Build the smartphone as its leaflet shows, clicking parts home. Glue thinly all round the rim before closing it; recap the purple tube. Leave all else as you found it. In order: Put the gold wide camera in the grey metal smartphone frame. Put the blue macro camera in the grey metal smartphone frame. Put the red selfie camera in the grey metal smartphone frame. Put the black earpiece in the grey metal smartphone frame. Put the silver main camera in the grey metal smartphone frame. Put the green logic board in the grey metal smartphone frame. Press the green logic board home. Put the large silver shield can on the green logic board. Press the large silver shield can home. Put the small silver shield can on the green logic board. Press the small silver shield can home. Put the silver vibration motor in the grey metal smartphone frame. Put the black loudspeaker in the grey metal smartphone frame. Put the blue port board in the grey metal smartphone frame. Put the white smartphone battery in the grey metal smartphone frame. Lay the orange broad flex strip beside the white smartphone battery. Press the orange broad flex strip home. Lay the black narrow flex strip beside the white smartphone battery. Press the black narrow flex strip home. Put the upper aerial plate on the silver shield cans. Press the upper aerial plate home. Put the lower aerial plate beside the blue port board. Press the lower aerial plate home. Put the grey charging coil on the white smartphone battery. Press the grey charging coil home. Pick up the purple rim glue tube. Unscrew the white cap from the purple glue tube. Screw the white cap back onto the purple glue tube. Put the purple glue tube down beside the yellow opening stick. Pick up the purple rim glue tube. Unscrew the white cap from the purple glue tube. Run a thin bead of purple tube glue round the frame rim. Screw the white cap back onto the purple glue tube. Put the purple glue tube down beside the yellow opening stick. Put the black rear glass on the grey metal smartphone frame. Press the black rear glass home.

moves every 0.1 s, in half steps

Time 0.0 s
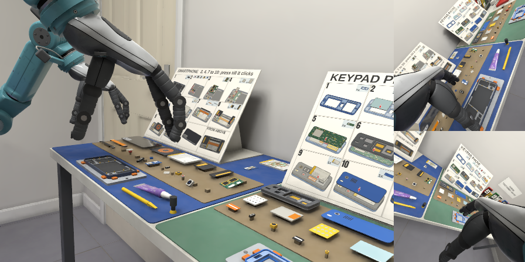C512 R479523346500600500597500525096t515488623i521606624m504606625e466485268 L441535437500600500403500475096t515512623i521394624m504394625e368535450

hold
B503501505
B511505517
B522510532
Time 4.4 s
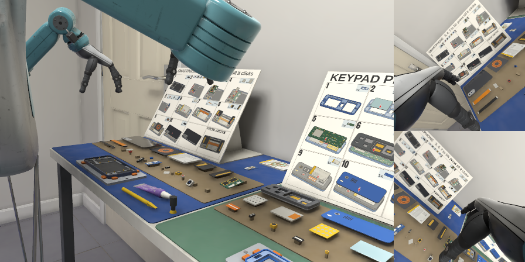C512 R497508429500600500578500563072t515488623i515605624m506544575e506492354 L425520496500600500422500437096t515512623i521394624m504394625e348516481

Lt503498501i500498499
Lt530479502i501490496m500493499
Lt555449491i503474485m500482496
Lt556422471i505467477m500468489
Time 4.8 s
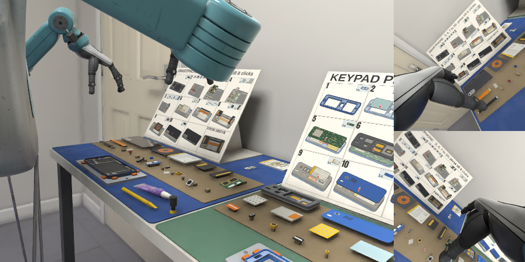C512 R497508429500600500578500563072t515488623i515605624m506544575e506492354 L425520496500600500422500437087t558482622i523379617m504381623e348516481

Lt522411454i505472477m500463480
Lt490431460m500476485
Li501492491m500489491
Lt488487492i499498498m500496496
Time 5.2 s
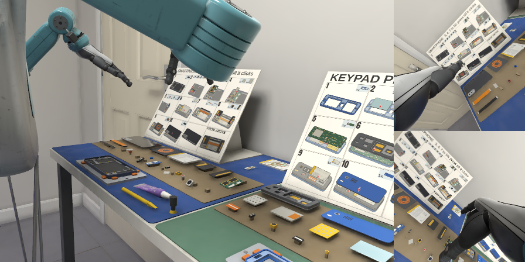C512 R497508429500600500578500563072t515488623i515605624m506544575e506492354 L425520496500600500422500437031t563401577i526360601m504351606e348516481

Lt494502503i494517514m500515511
Lt492517510i491551527m500563519
Lt483531512i492579523m501598491
Lt473542503i497570510m502585456
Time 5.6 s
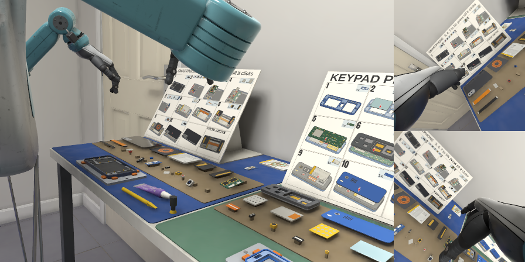C512 R497508429500600500578500563072t515488623i515605624m506544575e506492354 L425520496500600500422500437000t548421588i516421629m505433615e348516481

Lt470540494i499541499m502543451
Li501518496m501510472
Lt489513496
Lt497503498i501505498
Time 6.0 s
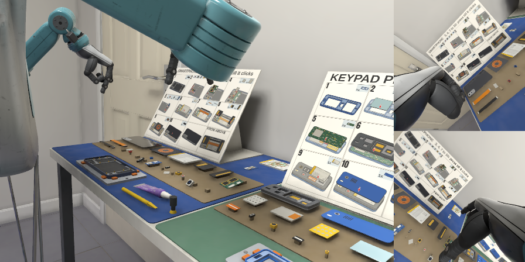C512 R497508429500600500578500563072t515488623i515605624m506544575e506492354 L425520496500600500422500437000t523454582i518451625m506456575e348516481

Lt498502498i500502499
R499504494t500504501i500490501 L502504496
R498516480500496500500t500510501i500485501e507496469 L504512483500502500500
R498530460500494500500t500511501i500484496e510494443 L511524469500504500500
R496544440500490500500t500512500i500486489e505504417 L522536458500506500500
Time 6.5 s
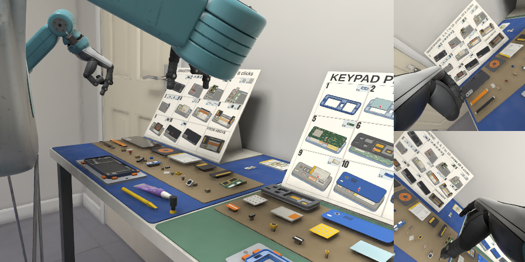C512 R497511425500600500577500564055t515496624i515590624m506544575e507491348 L426523493500600500421500438000t522456580i517452624m506456575e348517479

R495556428500488500500t500511495i501487483e496512400 L527546449500508500500
R494562420500486500500t500512488i501490487 L528552441500508500500i500500501
R496562420500486502500t500512483i501490493 L525550435500508500500
R500562424500488502500t500510487i501490499e472498384 L521546435500508500500i500501500
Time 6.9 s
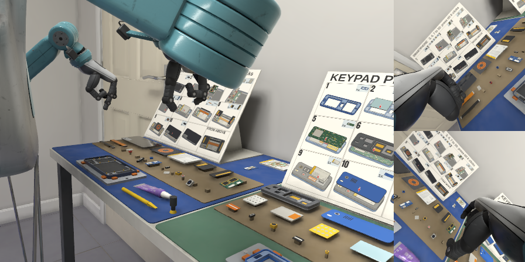C512 R496524409500600500570500571032t516512614i516575608m506544575e505493325 L432533481500600500418500443000t521456580i517451625m506456575e350522472

R507562431500488500500t501511492i501490500 L514538444500506500500
R511558436500488500500t501510497i500495500 L508530459500504498500
R510548445500488500500t502511499i501496500 L505518473500504498500
R506536457500492500500t500500499i501497499m500500499 L503510488
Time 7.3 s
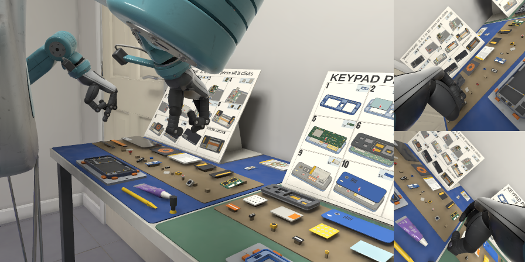C512 R498535395500600500564500577015t517525606i517566608m506544575e500489305 L434539472500600500416500446000t521456580i517452624m506456575e349525467

R503524472500496500500t499495500i500499500
Rt500499500
R502502496t501503500
Rt501504500m500500501
